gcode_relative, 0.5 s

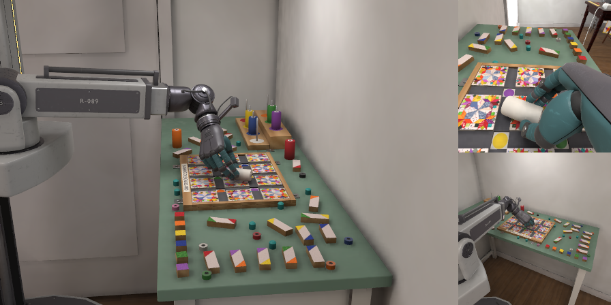R 613 114 41, 54 -3 -84, -6 -100 0, 25, tips 15 27 122, 24 67 123, 7 67 123, -8 30 72, -16 31 64. Base. Camera 814 -1173 557, -16 93 -34, 99 17 0

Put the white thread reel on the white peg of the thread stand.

G91 G1 X-0.3 Y0.1 Z26.8 A0.0 B0.0 C0.2 S10.3
M100 (thumb) 0.0 -4.7 1.3
M100 (index) 0.5 2.9 -0.1
M100 (middle) -0.5 3.0 0.8
M100 (ring) 0.3 -1.0 -4.7
M100 (little) -0.4 -1.2 -3.7
